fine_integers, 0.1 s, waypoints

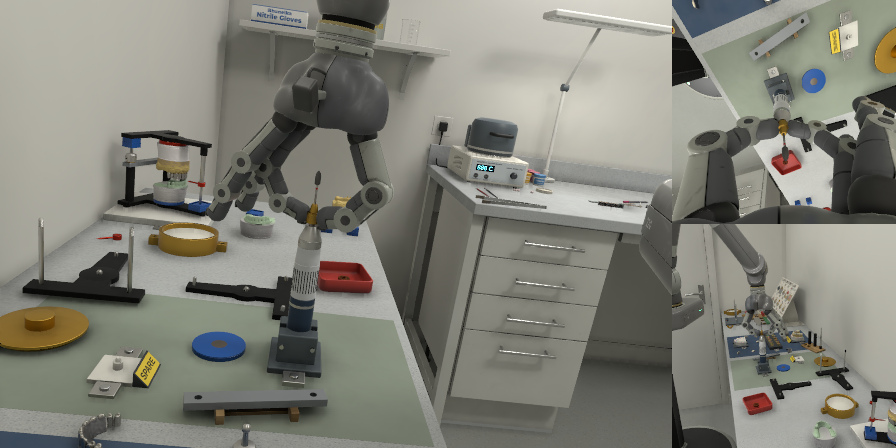R 482 -35 1025, 6 0 -100, 100 -1 6, 7, tips 0 -17 157, 30 98 175, 0 13 159, -30 96 176. Camera 293 502 1181, 28 -92 -26, -94 -32 13
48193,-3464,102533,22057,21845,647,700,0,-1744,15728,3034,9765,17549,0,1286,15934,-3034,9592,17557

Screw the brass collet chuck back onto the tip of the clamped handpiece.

48202,-3419,102528,25979,16856,516,0,0,-673,15144,3034,9719,17572,0,-376,14944,-3034,9449,17629
